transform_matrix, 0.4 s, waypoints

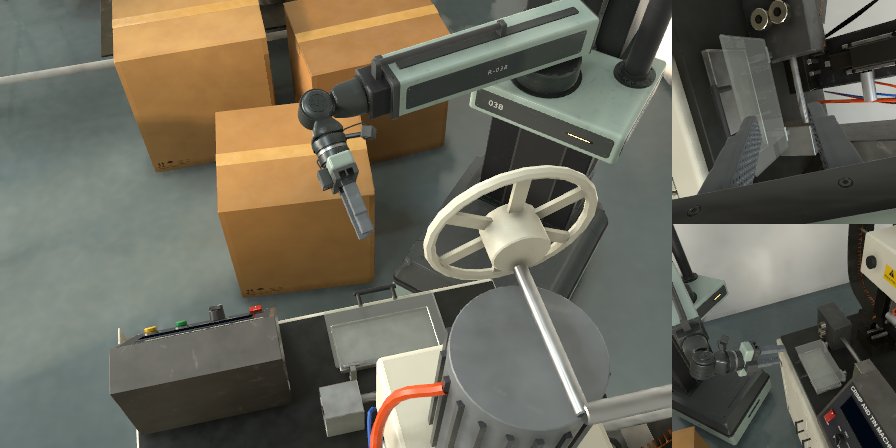R 630 -114 955, 51 75 -41, 29 30 91, 45. Camera 1282 302 2037, -47 -35 -81, -55 84 -4
matrix: -0.810 0.287 0.512 0.630 0.583 0.301 0.754 -0.114 0.063 0.909 -0.411 0.955; gripper: 0.045

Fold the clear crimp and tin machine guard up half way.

matrix: -0.810 0.283 0.514 0.631 0.583 0.294 0.758 -0.113 0.064 0.913 -0.403 0.869
